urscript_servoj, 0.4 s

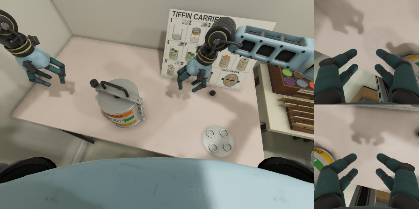R joints 85 48 -91 110 -87 78 -24, 435 -125 129, -5 20 -98, -11 -97 -20, 39, tips 19 -27 131, 19 28 131, -19 28 131, -19 -28 132. L joints 104 79 -106 103 -88 87 -51, 441 401 161, 0 0 -100, 25 -97 0, 37, tips 19 26 131, 19 -26 131, -19 -27 131, -19 26 131. Torso joints 676. Base. Head 0 63. Camera 117 1 576, 45 0 -89, 0 -100 0
servoj([1.4849, 0.8459, -1.5890, 1.9134, -1.5120, 1.3569, -0.4169]) # right
rq_move(166) # right
set_thumb([0.019, -0.027, 0.131]) # right
set_index([0.019, 0.028, 0.131]) # right
set_middle([-0.019, 0.028, 0.131]) # right
set_ring([-0.019, -0.028, 0.132]) # right
servoj([1.8194, 1.3705, -1.8535, 1.8032, -1.5341, 1.5216, -0.8923]) # left
rq_move(172) # left
set_thumb([0.019, 0.026, 0.131]) # left
set_index([0.019, -0.026, 0.131]) # left
set_middle([-0.019, -0.027, 0.131]) # left
set_ring([-0.019, 0.026, 0.131]) # left
set_torso([0.676])
set_base([0.000, 0.000, 0.0000])
set_head([0.0001, 1.0981])

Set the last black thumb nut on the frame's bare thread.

servoj([1.4663, 1.0143, -1.6567, 1.9021, -1.6437, 1.3930, -0.4236]) # right
rq_move(167) # right
servoj([1.8173, 1.3699, -1.8550, 1.8036, -1.5358, 1.5186, -0.8912]) # left
set_index([0.019, -0.027, 0.131]) # left
set_middle([-0.019, -0.026, 0.131]) # left
set_ring([-0.019, 0.027, 0.131]) # left
set_torso([0.677])
set_base([0.000, 0.000, 0.0002])
set_head([-0.0014, 1.0955])
